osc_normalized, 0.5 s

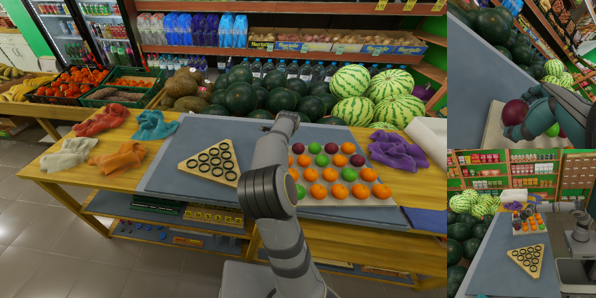R 611 7 82, 5 -2 -100, 93 -37 5, 48, tips 13 8 104, 18 69 105, 3 68 105. Base. Camera 22 171 576, 72 10 -69, 14 -99 0

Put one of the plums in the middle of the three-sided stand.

[-0.245, 0.670, 0.147, -0.004, -0.007, 0.278, 0.18, 0.000, 0.000, 0.000, 0.000, 0.000, 0.000, 0.000, 0.000, 0.000, 0.000, 0.000, 0.000]
